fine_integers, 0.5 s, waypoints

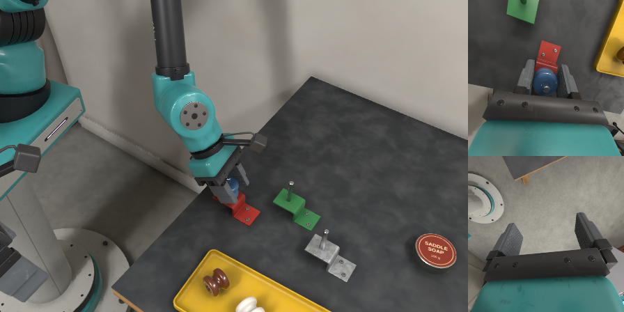R 500 -303 278, 36 16 -92, 88 -39 28, 94. L 634 66 58, 49 -5 -87, -9 -100 0, 39. Camera 844 -470 773, -25 63 -73, 92 38 2
50046,-30251,27804,24892,16918,6080,9400,63426,6608,5799,30100,-1366,8008,3933

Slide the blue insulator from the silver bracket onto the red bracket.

50046,-30255,27805,24892,16919,6080,9400,63429,6613,5467,30101,-1372,7997,5634
